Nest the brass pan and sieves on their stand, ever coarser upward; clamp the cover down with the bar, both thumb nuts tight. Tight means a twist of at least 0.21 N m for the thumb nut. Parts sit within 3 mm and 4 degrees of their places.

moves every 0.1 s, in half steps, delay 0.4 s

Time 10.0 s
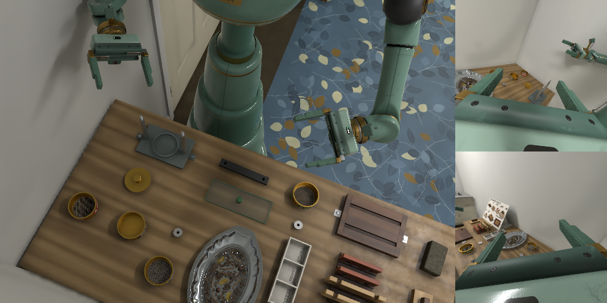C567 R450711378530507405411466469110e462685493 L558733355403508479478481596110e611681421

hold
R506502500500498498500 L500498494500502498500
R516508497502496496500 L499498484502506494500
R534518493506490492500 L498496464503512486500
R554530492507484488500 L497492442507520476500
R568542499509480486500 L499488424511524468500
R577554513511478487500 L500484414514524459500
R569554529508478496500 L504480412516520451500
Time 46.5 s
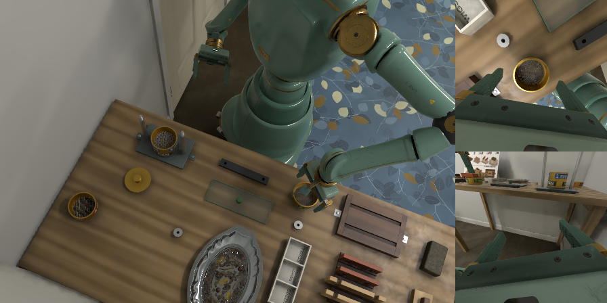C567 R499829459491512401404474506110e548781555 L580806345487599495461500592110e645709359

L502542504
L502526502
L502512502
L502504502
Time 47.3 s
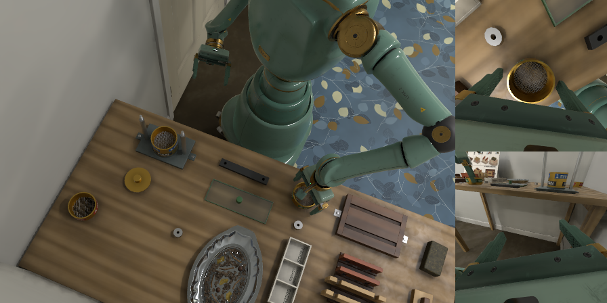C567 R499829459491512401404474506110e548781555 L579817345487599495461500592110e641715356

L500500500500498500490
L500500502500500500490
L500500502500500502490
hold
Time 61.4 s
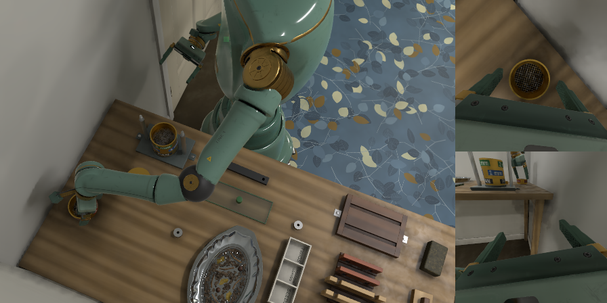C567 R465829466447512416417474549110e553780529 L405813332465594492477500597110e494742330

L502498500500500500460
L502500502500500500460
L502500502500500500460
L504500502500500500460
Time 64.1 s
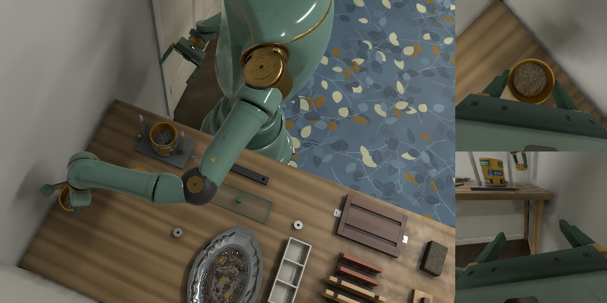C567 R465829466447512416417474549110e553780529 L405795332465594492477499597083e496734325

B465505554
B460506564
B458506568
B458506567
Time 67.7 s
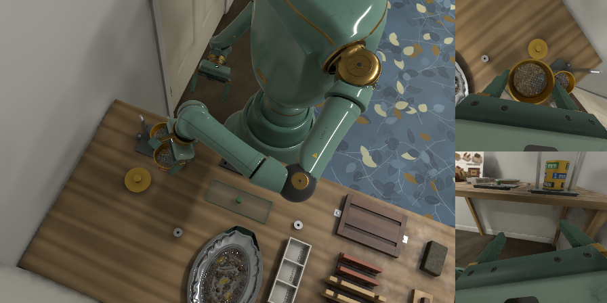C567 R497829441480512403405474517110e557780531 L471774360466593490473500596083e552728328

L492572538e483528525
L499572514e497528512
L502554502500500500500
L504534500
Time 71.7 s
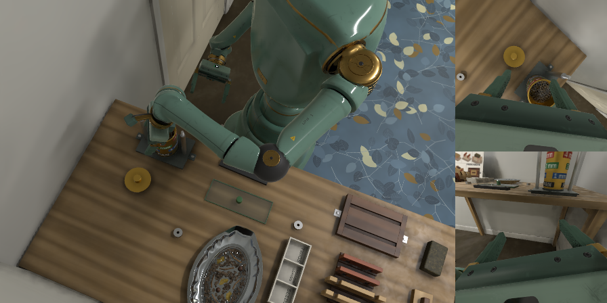C567 R497829441480512403405474517110e557780531 L454778371465593497490500599064e538725338

L496592492
L502574500
L502552502
L502528502
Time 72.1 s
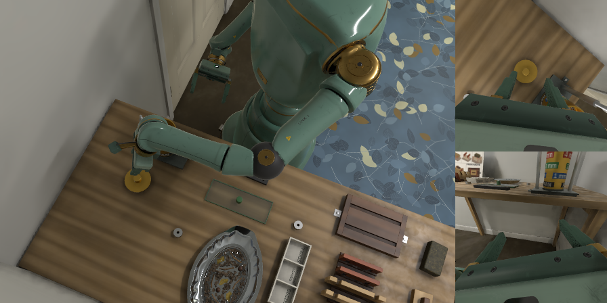C567 R497829441480512403405474517110e557780531 L445791357464593498494500600056e536731342

L504510502
L504502502
hold
hold
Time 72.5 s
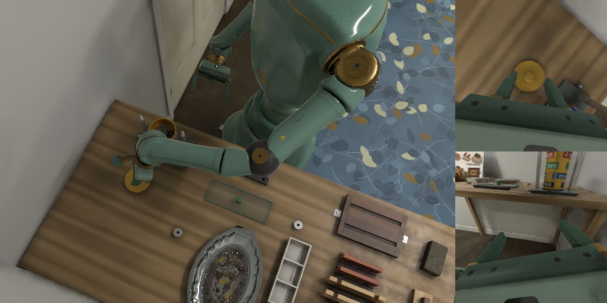C567 R497829441480512403405474517110e557780531 L444807356464593498495500600056e535739347

hold
L502506502500502500500
L502518500
L502532500
L502540500
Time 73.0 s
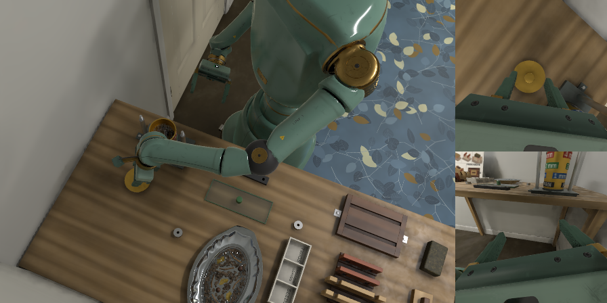C567 R497829441480512403405474517110e557780531 L444808356464593498495500600056e535740348

L504534502500500500500
L504524502
hold
hold
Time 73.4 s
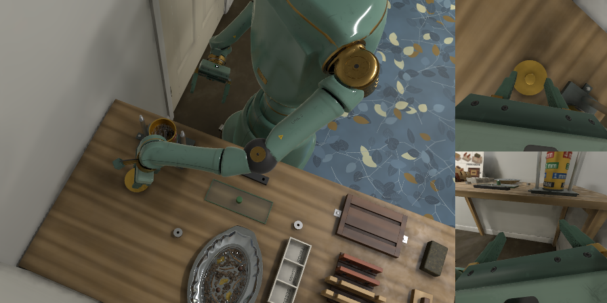C567 R497829441480512403405474517110e557780531 L444813356464593498496500600056e534742349

L504498500
L504500500500500500460
L502500502500500500460
L502500502500500500460
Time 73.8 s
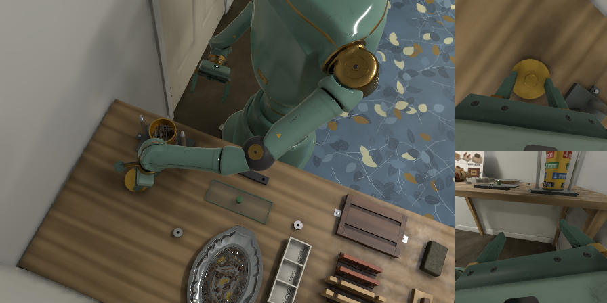C567 R497829441480512403405474517110e557780531 L444818356464593499496500600056e534745352

L504500502500500500490
L504500502500500500490
L504500502500500500490
hold
hold
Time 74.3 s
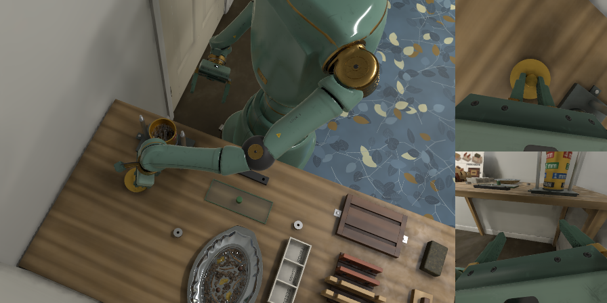C567 R497829441480512403405474517110e557780531 L444818356464593498496500600022e533745352

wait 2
L504488502
L504474502
L502450500
L502428502
L506408506
L513396513
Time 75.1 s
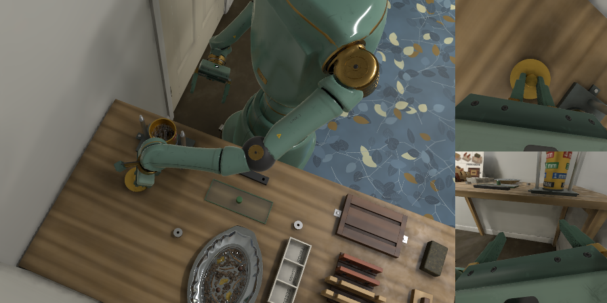C567 R497829441480512403405474517110e557780531 L444817356464593498496500600022e534744352

L521396527500502500500
L530402543500504500500
L541418560502504498500
L551436572502504498500
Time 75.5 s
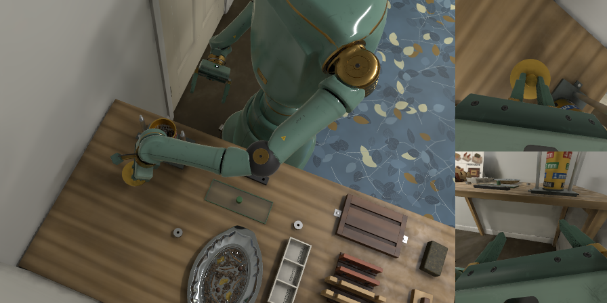C567 R497829441480512403405474516110e557780531 L445801356464593498495500600022e535738346

L558456584500506498500e506488492
L560472585500506500500
L554490580
L545506564500504498500
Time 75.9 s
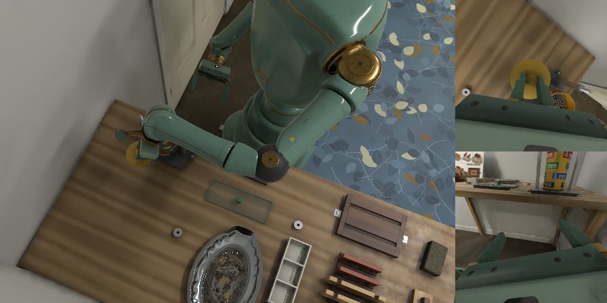C567 R497829441480512403405474516110e557780531 L451782366464593499498500600022e538727339

L526518539
L511522516
L504514504
hold
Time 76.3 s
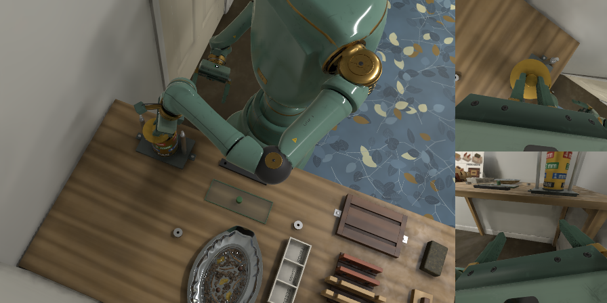C567 R497829441480512403405474517110e557780531 L462777383463593500501500600022e539725337

hold
L502506502
L500514502
L500518502
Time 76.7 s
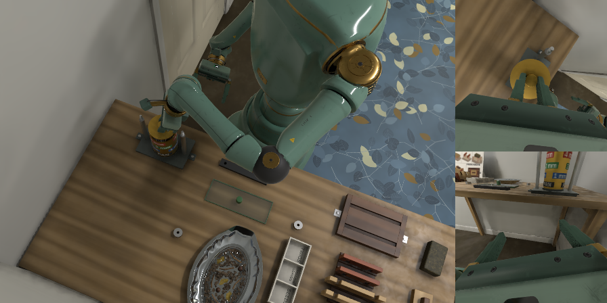C567 R497829441480512403405474517110e557780531 L464781386464593500502500600022e538727338

L502518502
L502514500
L502510500500500502500
L502506500
hold
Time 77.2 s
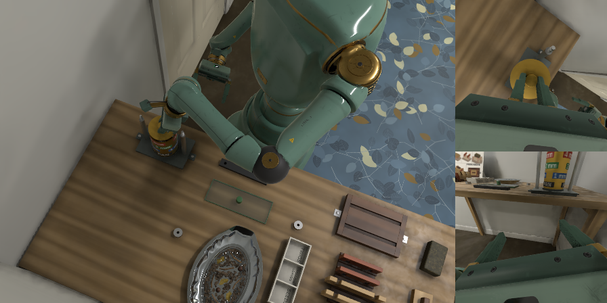C567 R497829441480512403405474517110e557780531 L464784386465594501502500600022e538729339

hold
L502500502500500500521
hold
hold
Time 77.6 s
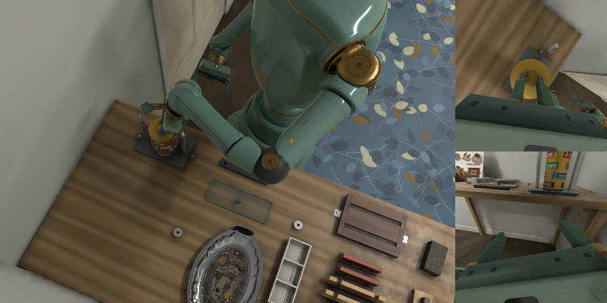C567 R497829441480512403405474517110e557780531 L464786386464593501502500600022e539731339

hold
L504498500
L508488500
L516478497500502500500
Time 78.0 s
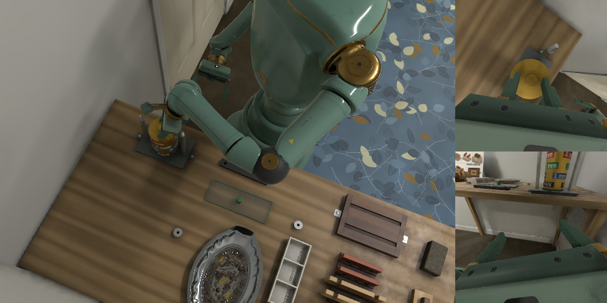C567 R497829441480512403405474517110e557780531 L464786386464593501502500600043e539731339

L542484488500506498500
L569496479500512496500
L591508472500516494500
L601516470500516494512
L605522467500516494500
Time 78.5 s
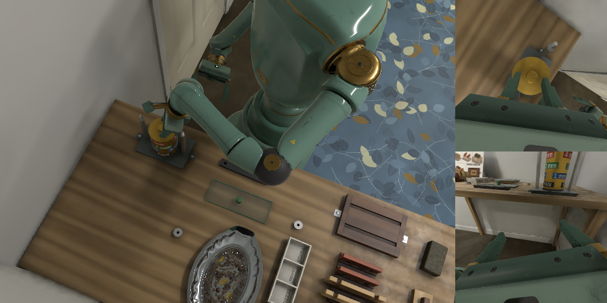C567 R497829441480512403405474517110e557780531 L466784386464593501503500600043e540729338

L607524467500518494500
L607524467500518492500
L607524467500516492500
L607526469498516492500
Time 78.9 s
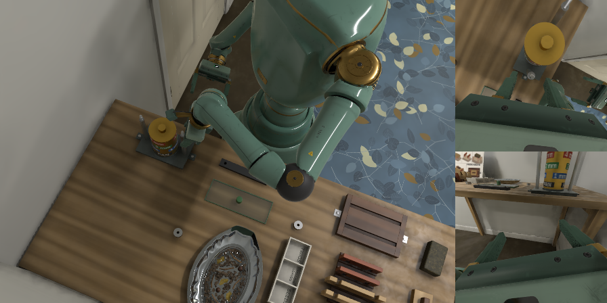C567 R497829441480512403405474516110e557780531 L485786380467594504514500599055e552729328

L605530469498518494500
L599544470498516494500
L589556472498514494500
L567570481500510496500
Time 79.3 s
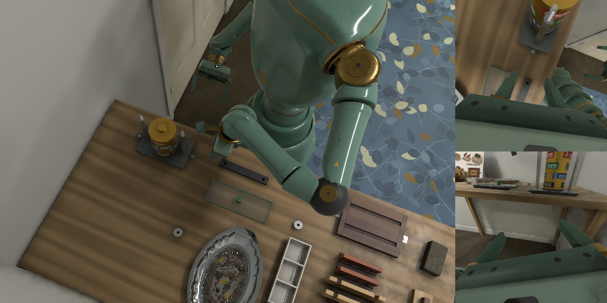C567 R497829441480512403405474516110e557780531 L507790373472596508526500597055e572729320

L546574488500508498500
L524560493
L510538498
L504518502
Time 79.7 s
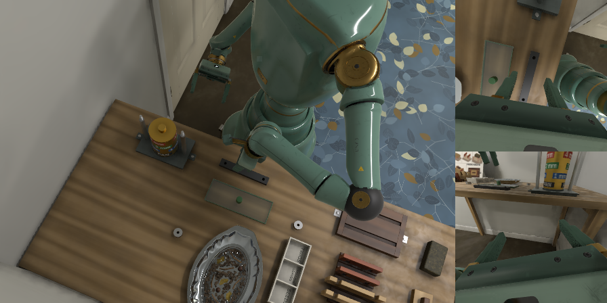C567 R497829441480512403405474516110e557780531 L527800367477597509536500593055e592728317

hold
hold
hold
L500506502
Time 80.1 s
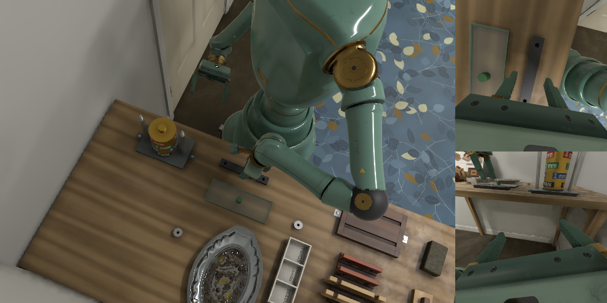C567 R497829441480512403405474516110e557780531 L531812365478597510539500592055e596732318

L500514502
L498526502
L498534500500498500500
L500530500
L502518502
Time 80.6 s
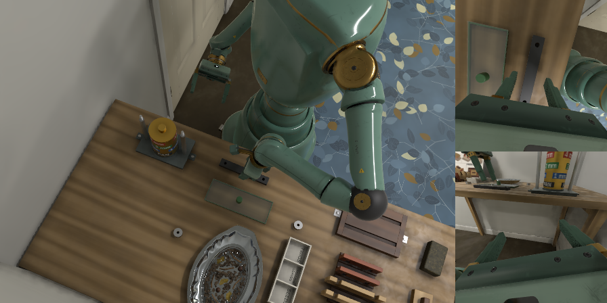C567 R497829441480512403405474517110e557780531 L531813365478597510539500592055e596733318

L502508502
hold
hold
L502498502498500500460
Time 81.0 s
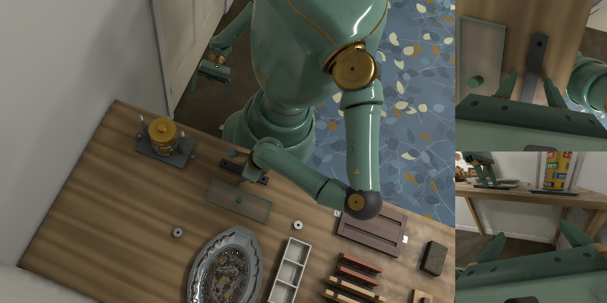C567 R497829441480512403405474517110e557780531 L530819365478597510538500593055e595736319

L502500502498500500460
L502500500500500500460e490496498
L502502500500500500490
L502502500500500500490
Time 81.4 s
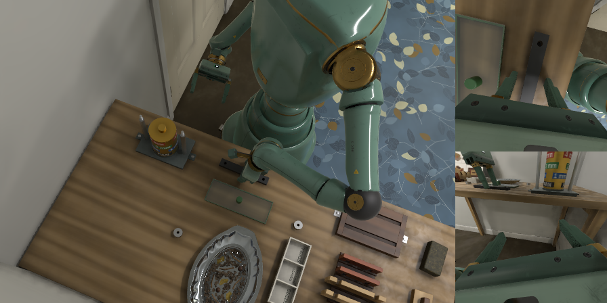C567 R497829441480512403405474517110e557780531 L530820365478597509538500593055e594736319

L502502502500500500490
hold
hold
hold
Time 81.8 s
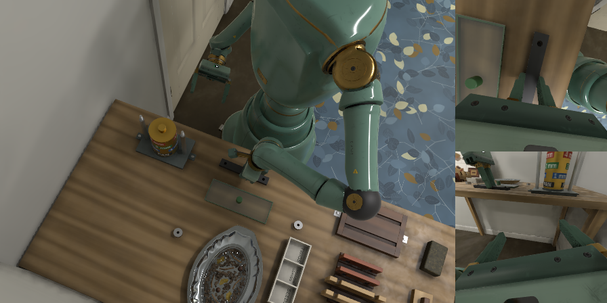C567 R497829441480512403405474517110e557781531 L530819365478597509538500593025e594736319

hold
L502490502
L502474502
L500448500
L500426500
L498408502
L494396504
L482392509
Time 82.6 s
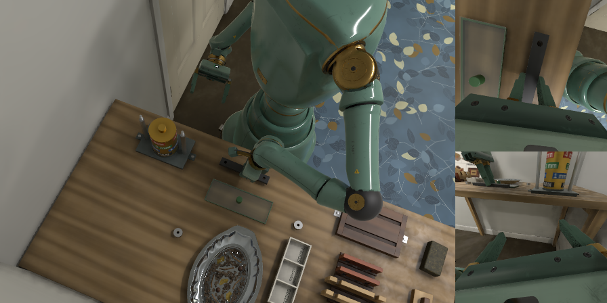C567 R497829441480512403405474517110e557781531 L530816365478597509538500593025e594735319

L469394515
L451404524e432468497
L433418533
L418436540
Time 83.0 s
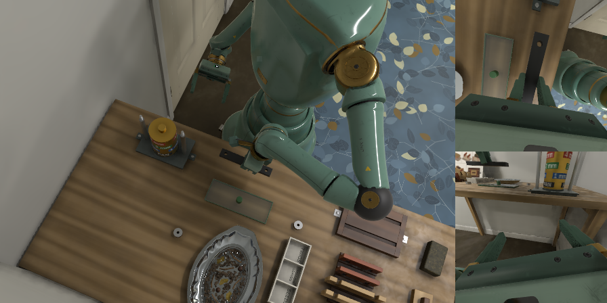C567 R497829441480512403405474517110e557781531 L529796366477597509538500593025e597727317

L410454542
L404470544500498500500
L402480546
L398488549
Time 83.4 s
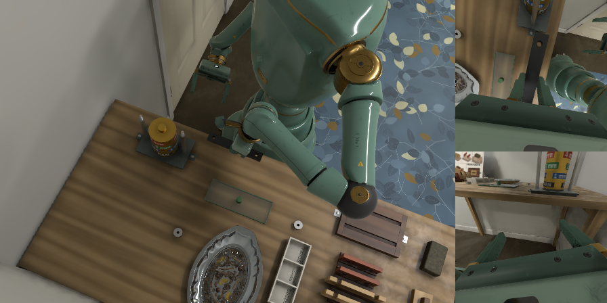C567 R497829441480512403405474517110e557780531 L517777371478597509538500593025e585720316

L398490547
L398492547500498504500
L402494546
L414502540
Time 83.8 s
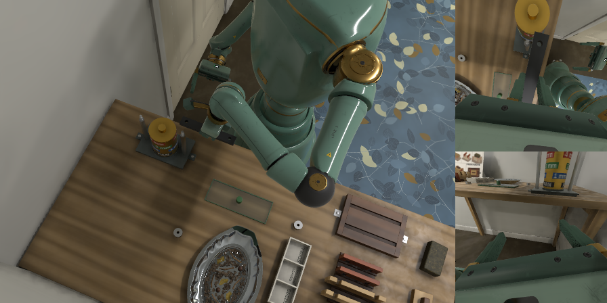C567 R497829441480512403405474517110e557780531 L496771380479597509537499593025e561718322

L429510531
L457518520
L482522509
L496516500
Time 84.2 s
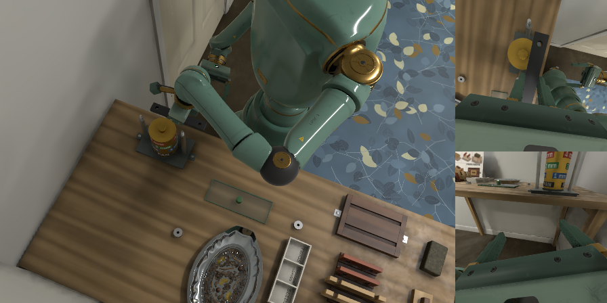C567 R497829441480512403405474517110e557780531 L475770390479597509536499593025e541718334

hold
hold
hold
L500500494
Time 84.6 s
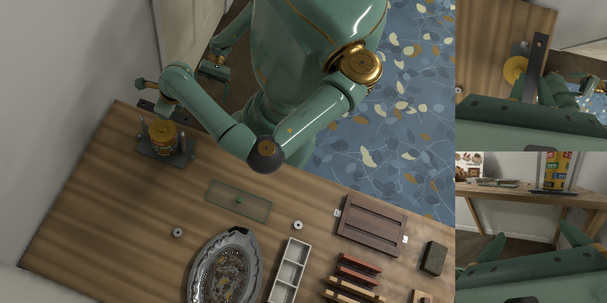C567 R497829441480512403405474517110e557780531 L467774393478597509536500593025e534719341

L497500484
L493500472
L491502466
L493508476
L498514490500498500500
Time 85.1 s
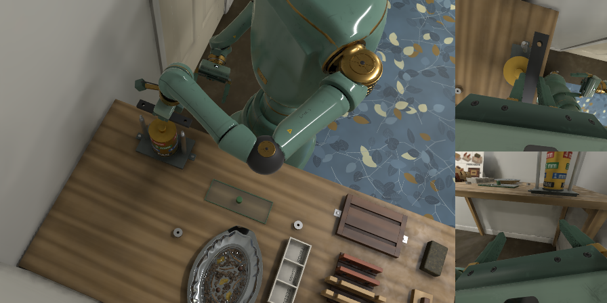C567 R497829441480512403405474517110e557780531 L466774392477597509536500593025e534720341

L502516498
L502514500
L502518500
L502522502
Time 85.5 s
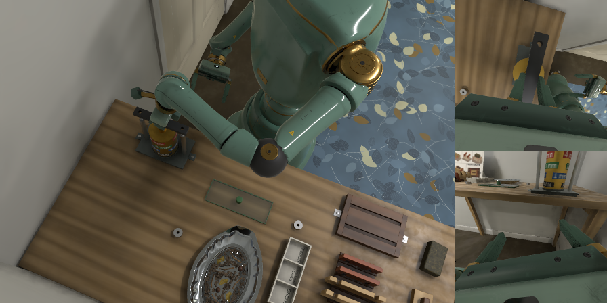C567 R497829441480512403405474517110e557780531 L464775387478597509536500593025e536720339

L502522502
L502518502
L502510502
hold
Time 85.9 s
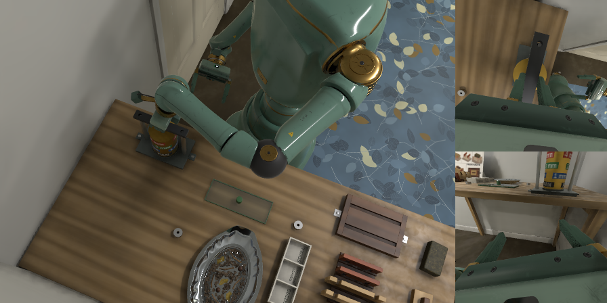C567 R497829441480512403405474517110e557780531 L464779386478597509535500594025e536722340

hold
L502502502500500500519
L502500500
L502488500
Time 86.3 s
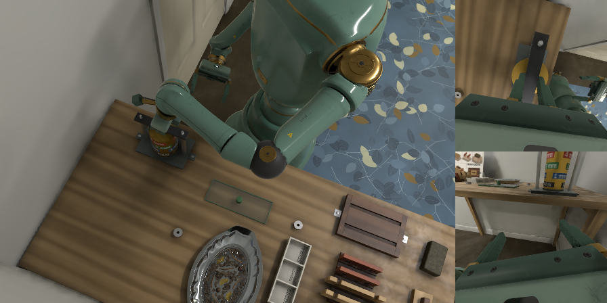C567 R497829441480512403405474516110e557780531 L464782386478597509535500594025e536724340

L504470498500498500500
L505446486500488500500
L509436468500474498500
L513468439500454494500
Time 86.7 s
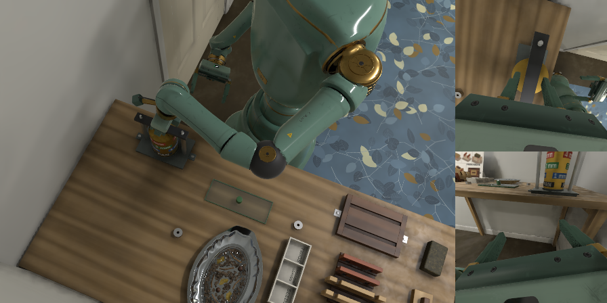C567 R497829441480512403405474517110e557780531 L464782386478597509535500593044e536724340

L518510415500436490500
L520540403500426490500
L520550401500426490508
L522554403502426490500
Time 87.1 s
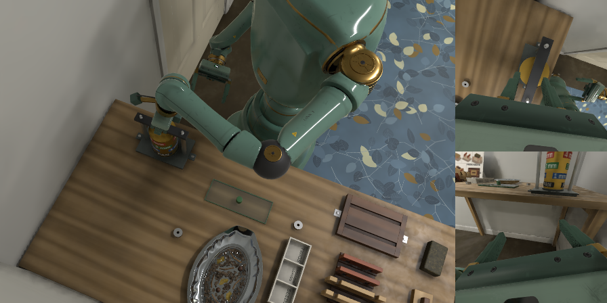C567 R497829441480512403405474517110e557780531 L465772381477597506523500597044e537719338

L522554405504424492500
L522554405504424492500
L522552405506426492500
L522552407506426494500
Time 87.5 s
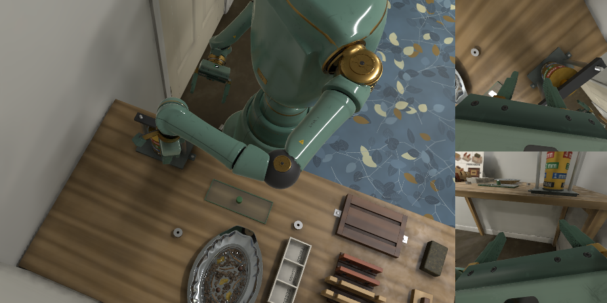C567 R497829441480512403405474517110e557780531 L469780361485599496470499595052e543721333

L522554407506426496500
L520552407506426496500
L518552409508428498500
L517554421508434500500
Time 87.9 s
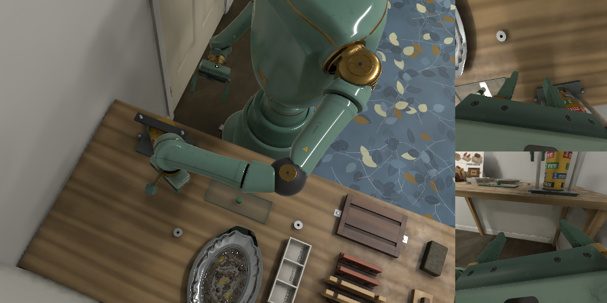C567 R497829441480512403405474517110e557780531 L473792340494600494424499565052e548727331

L515554433506446500500
L508544462502468500500
L503532486500488500500
L500516500498498502500
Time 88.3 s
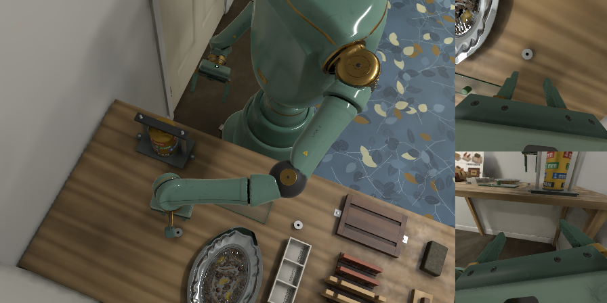C567 R497829441480512403405474517110e557780531 L478803321500600498401500516052e549733331

hold
hold
hold
hold
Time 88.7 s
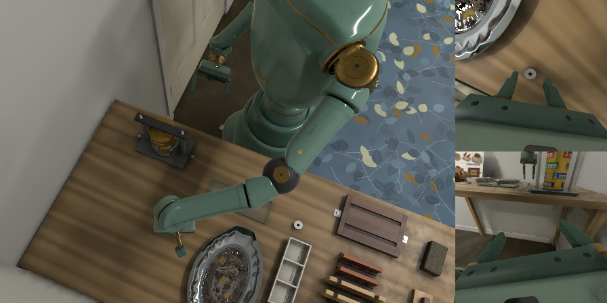C567 R497829441480512403405474517110e557780531 L479812313500600501400501495052e546738335

hold
L504498504
hold
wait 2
L502500502500502500500
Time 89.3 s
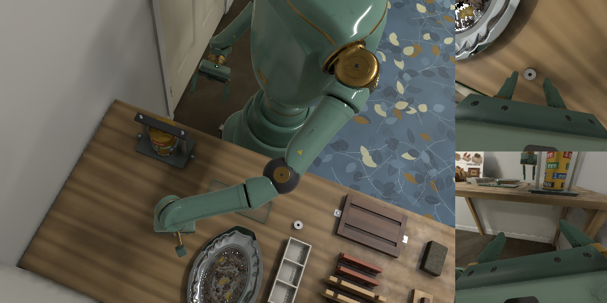C567 R497829441480512403405474517110e557780531 L479812313500600500400500495052e546738335

L502504504500506500500
L504510504500514500500
L506518504500520500500
L506522502500522500500
L504524504500520500500
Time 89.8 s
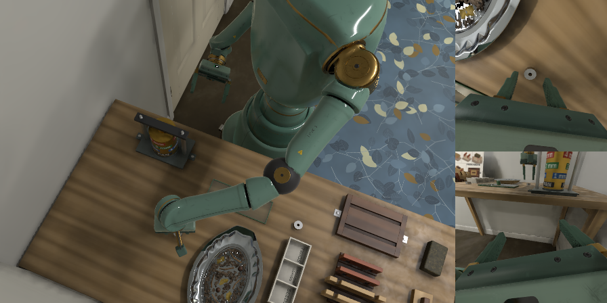C567 R497829441480512403405474517110e557780531 L479813313500600500400500496052e547738335

L504522504500514500500
L504518504
L504510502
hold
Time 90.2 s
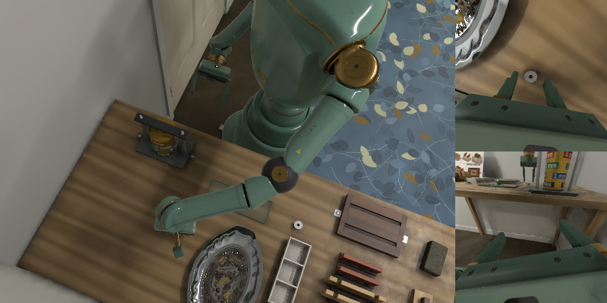C567 R497829441480512403405474517110e557780531 L479816314500600500400500509052e546740337

hold
L504498502498500500460
L502498502498500500460
L502498504500500500460
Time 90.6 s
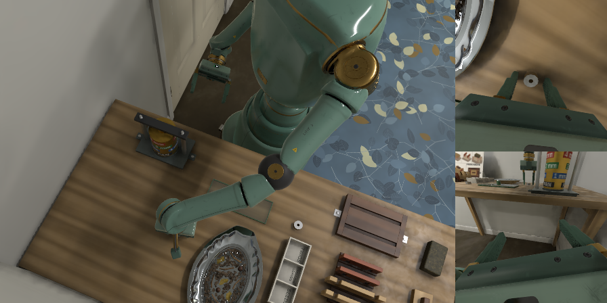C567 R497829441480512403405474517110e557780531 L479820314500600501401500515052e544742339

hold
L504498502
hold
hold
